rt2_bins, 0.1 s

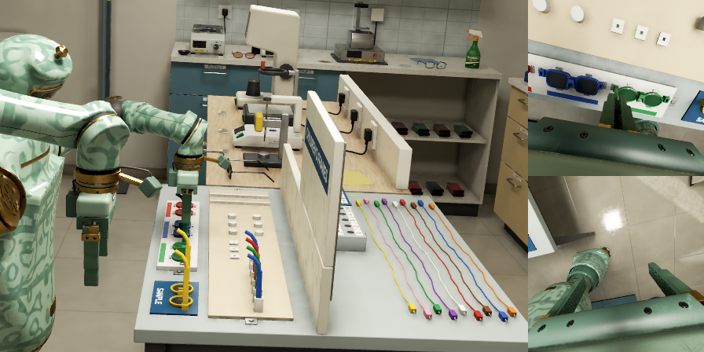R 286 -379 227, 0 0 -100, 0 -100 0, 110. L 412 303 71, 0 -1 -100, 0 -100 1, 7. Base. Camera 440 -1661 751, 7 96 -28, 100 -6 6

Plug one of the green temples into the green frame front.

0 128 128 128 128 128 128 0 128 127 129 128 128 128 255 128 128 128
